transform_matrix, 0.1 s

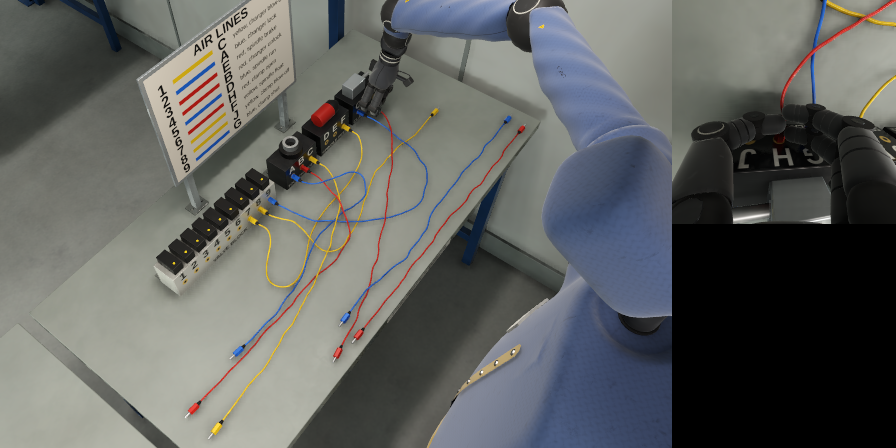R 886 -668 890, 8 20 -98, -15 97 19, 0, tips 0 -9 158, 15 7 159, -15 11 161. Base. Camera 125 410 2230, 36 -42 -83, -76 -65 0
matrix: -0.986 -0.148 0.080 0.886 -0.130 0.972 0.198 -0.668 -0.107 0.185 -0.977 0.890; gripper: 0.000; thumb: 0.000 -0.009 0.158; index: 0.015 0.007 0.159; middle: -0.015 0.011 0.161
base: 0.000 0.000 0.000

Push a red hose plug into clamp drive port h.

matrix: -0.986 -0.150 0.079 0.885 -0.132 0.971 0.198 -0.667 -0.107 0.185 -0.977 0.890; gripper: 0.011; thumb: 0.000 -0.020 0.159; index: 0.015 0.019 0.160; middle: -0.015 0.019 0.160
